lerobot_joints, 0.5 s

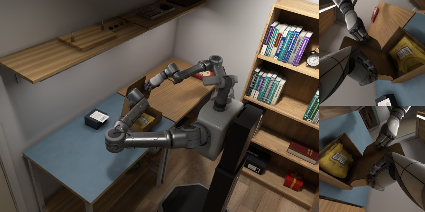R joints 73 74 -71 129 63 -38 -5, 626 -150 999, 52 -1 -86, 15 98 8, 1, tips 16 37 134, 24 53 134, 6 57 135, -11 60 132. L joints 69 58 -63 128 53 -53 5, 624 61 1000, 52 2 -85, -17 98 -8, 3, tips 16 -34 134, 24 -53 134, 6 -54 136, -11 -59 132. Torso joints 647. Base. Camera -305 1283 2161, 40 -69 -60, -82 -56 10
{"right_j1.pos": 73.0, "right_j2.pos": 73.6, "right_j3.pos": -70.7, "right_j4.pos": 129.2, "right_j5.pos": 63.3, "right_j6.pos": -38.3, "right_j7.pos": -4.6, "right_grip.pos": 1, "right_thumb_x.pos": 16.4, "right_thumb_y.pos": 37.2, "right_thumb_z.pos": 133.8, "right_index_x.pos": 24.3, "right_index_y.pos": 52.6, "right_index_z.pos": 133.8, "right_middle_x.pos": 5.9, "right_middle_y.pos": 56.6, "right_middle_z.pos": 135.1, "right_ring_x.pos": -11.0, "right_ring_y.pos": 60.2, "right_ring_z.pos": 131.7, "left_j1.pos": 69.3, "left_j2.pos": 57.8, "left_j3.pos": -62.8, "left_j4.pos": 128.0, "left_j5.pos": 53.3, "left_j6.pos": -53.4, "left_j7.pos": 4.7, "left_grip.pos": 3, "left_thumb_x.pos": 15.8, "left_thumb_y.pos": -34.1, "left_thumb_z.pos": 134.2, "left_index_x.pos": 23.6, "left_index_y.pos": -52.5, "left_index_z.pos": 133.7, "left_middle_x.pos": 6.3, "left_middle_y.pos": -53.7, "left_middle_z.pos": 136.2, "left_ring_x.pos": -10.9, "left_ring_y.pos": -58.9, "left_ring_z.pos": 131.8, "t1.pos": 646.6, "forward.pos": 0.0, "left.pos": 0.0, "turn_left.pos": 0.0}

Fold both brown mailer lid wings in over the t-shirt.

{"right_j1.pos": 70.8, "right_j2.pos": 73.1, "right_j3.pos": -69.5, "right_j4.pos": 130.0, "right_j5.pos": 57.9, "right_j6.pos": -38.9, "right_j7.pos": 1.0, "right_grip.pos": 0, "right_thumb_x.pos": 17.1, "right_thumb_y.pos": 43.0, "right_thumb_z.pos": 132.3, "right_index_x.pos": 24.3, "right_index_y.pos": 53.1, "right_index_z.pos": 133.7, "right_middle_x.pos": 6.5, "right_middle_y.pos": 55.6, "right_middle_z.pos": 134.3, "right_ring_x.pos": -11.0, "right_ring_y.pos": 57.1, "right_ring_z.pos": 130.7, "left_j1.pos": 67.9, "left_j2.pos": 56.9, "left_j3.pos": -62.3, "left_j4.pos": 128.5, "left_j5.pos": 49.2, "left_j6.pos": -54.5, "left_j7.pos": 8.3, "left_grip.pos": 0, "left_thumb_x.pos": 16.0, "left_thumb_y.pos": -41.9, "left_thumb_z.pos": 132.1, "left_index_x.pos": 23.6, "left_index_y.pos": -52.6, "left_index_z.pos": 133.7, "left_middle_x.pos": 6.7, "left_middle_y.pos": -50.5, "left_middle_z.pos": 134.5, "left_ring_x.pos": -10.9, "left_ring_y.pos": -55.3, "left_ring_z.pos": 129.9, "t1.pos": 646.5, "forward.pos": 0.0, "left.pos": -0.1, "turn_left.pos": 0.0}
